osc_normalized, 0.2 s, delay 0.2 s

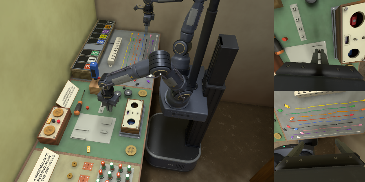R 322 -306 1093, 0 0 -100, 0 -100 0, 110. L 449 326 919, 1 0 -100, -97 24 -1, 8. Base. Camera 177 1069 1890, 10 -68 -72, -99 -17 2

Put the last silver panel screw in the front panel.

[0.000, 0.000, 0.000, 0.000, 0.000, 0.000, -1.00, -0.195, 0.157, 0.007, 0.000, 0.000, 0.000, 1.00, 0.000, 0.000, 0.000]
